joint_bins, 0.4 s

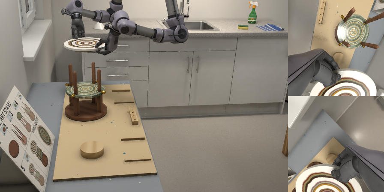R joints -1 16 109 -134 94 -64, 403 -113 1115, 24 89 -37, -10 -36 -93, 7, tips 14 37 124, 21 58 127, 5 59 124, -12 43 56, -28 40 51. L joints -13 18 121 -139 85 -45, 368 122 1114, 50 -78 -37, 20 -31 93, 7, tips 15 -37 124, 21 -59 125, 5 -58 126, -12 -43 55, -28 -40 51. Torso joints 784. Base. Camera 1085 1829 1629, -47 -79 -39, -86 50 3

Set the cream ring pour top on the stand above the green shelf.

128 127 128 127 128 128 0 128 128 128 128 128 128 128 128 128 128 128 128 128 128 128 128 129 128 129 128 128 0 128 128 128 128 128 128 128 128 128 128 128 128 128 128 128 128 144 146 135
